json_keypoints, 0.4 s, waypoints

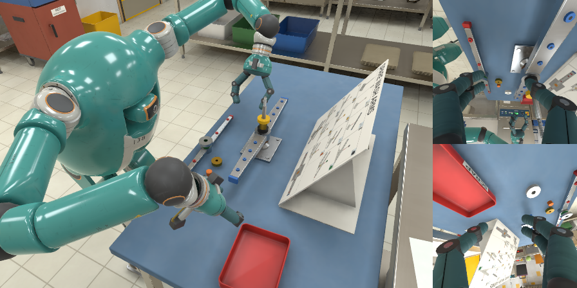R 537 -228 130, 14 55 -82, -91 39 11, 57, tips 0 -38 145, 12 36 146, -12 36 146. L 433 181 121, -2 -53 -85, 100 -3 0, 69, tips 0 44 145, 12 -43 146, -12 -42 146. Base. Camera 716 -601 663, -35 67 -66, 90 44 -4
{"right": {"points": [520.3, -295.0, 228.7, 572.3, -243.7, 125.9, 501.8, -213.2, 134.5], "thumb": [0.0, -38.0, 145.4], "index": [11.5, 36.4, 146.3], "middle": [-11.5, 36.4, 146.3]}, "left": {"points": [435.1, 244.3, 223.0, 477.7, 179.5, 121.2, 388.7, 181.8, 121.5], "thumb": [0.0, 43.6, 145.2], "index": [11.5, -42.7, 146.2], "middle": [-11.5, -42.4, 145.9]}, "base": [0.0, 0.0, 0.000]}

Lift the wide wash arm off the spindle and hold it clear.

{"right": {"points": [520.9, -295.5, 228.2, 572.9, -244.4, 125.3, 502.0, -213.7, 134.0], "thumb": [0.0, -38.3, 145.4], "index": [11.5, 36.7, 146.3], "middle": [-11.5, 36.7, 146.3]}, "left": {"points": [503.3, 222.5, 203.2, 546.2, 158.0, 101.2, 456.7, 160.8, 101.0], "thumb": [0.0, 43.8, 145.2], "index": [11.5, -43.5, 146.0], "middle": [-11.5, -42.4, 145.8]}}
